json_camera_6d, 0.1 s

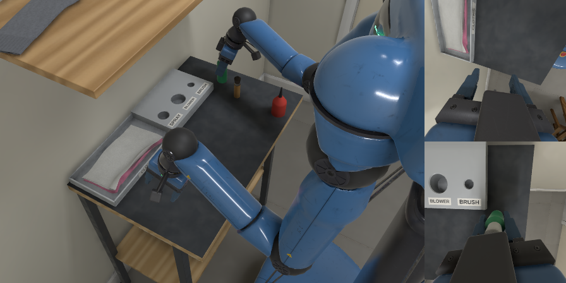R 33 -259 1440, -30 53 79, 31 -73 61, 38. L -127 116 1039, -26 49 83, 82 56 -7, 69. Base. Camera 1794, -2 -65 -76
{"right": {"position": [0.033, -0.259, 1.440], "rotation": [-0.902, -0.430, -0.052, 0.313, -0.729, 0.609], "gripper": 0.038}, "left": {"position": [-0.127, 0.116, 1.039], "rotation": [0.504, -0.667, 0.549, 0.823, 0.565, -0.069], "gripper": 0.069}, "base": [0.000, 0.000, 0.000]}

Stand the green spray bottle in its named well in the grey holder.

{"right": {"position": [0.015, -0.263, 1.413], "rotation": [-0.895, -0.444, -0.039, 0.333, -0.724, 0.604], "gripper": 0.029}, "left": {"position": [-0.127, 0.116, 1.039], "rotation": [0.504, -0.667, 0.549, 0.822, 0.565, -0.069], "gripper": 0.069}, "base": [0.000, 0.000, 0.000]}
